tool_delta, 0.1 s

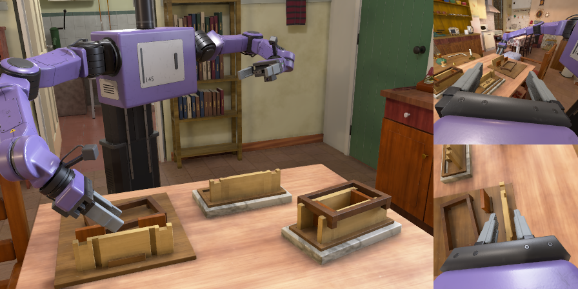R -221 396 717, 65 73 21, 31 0 -95, 36. L 118 199 1310, -59 7 -81, -79 17 59, 94. Base. Camera 1311, -1 32 95, 100 3 0

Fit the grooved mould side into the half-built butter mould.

R499499505500500500500 L500500500 B500500500
